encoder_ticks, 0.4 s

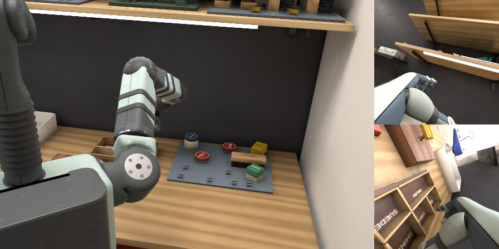R joints 128 20 -46 80 -65 -10 -59, 547 -429 885, 25 -17 -95, 65 76 4, 58, tips 12 -10 104, 13 85 105, 5 37 65, -9 34 55. L joints 143 63 41 111 -17 -3 -4, 541 140 1187, 17 -97 -14, -91 -10 -41, 81, tips 13 10 103, 18 -89 104, 3 -89 105, -11 -90 102. Torso joints 628. Base. Camera -529 33 1496, 76 -48 -43, -52 -86 4
3506,2276,1523,2962,1307,1937,1379,58,12,-10,104,13,85,105,5,37,65,-9,34,55,3671,2759,2517,3313,1854,2013,2004,81,13,10,103,18,-89,104,3,-89,105,-11,-90,102,628,0,0,2048

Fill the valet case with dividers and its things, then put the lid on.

3529,2271,1512,2968,1303,1922,1390,56,12,-9,103,12,83,105,5,37,63,-9,34,55,3672,2760,2517,3313,1854,2013,2004,81,13,10,103,18,-89,104,3,-89,105,-11,-90,102,628,0,0,2048
